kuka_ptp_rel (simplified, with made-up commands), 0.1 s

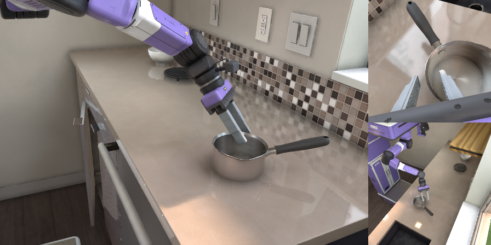R joints 83 101 -115 112 48 -57 -87, 791 -385 64, 43 -42 -80, -70 -71 0, 43. Torso joints 467. Camera 342 -1012 452, 37 82 -43, 92 -39 4

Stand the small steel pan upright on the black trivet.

PTP_REL {A1 -0.26, A2 -0.43, A3 -0.25, A4 -0.83, A5 -0.17, A6 0.36, A7 -0.27}
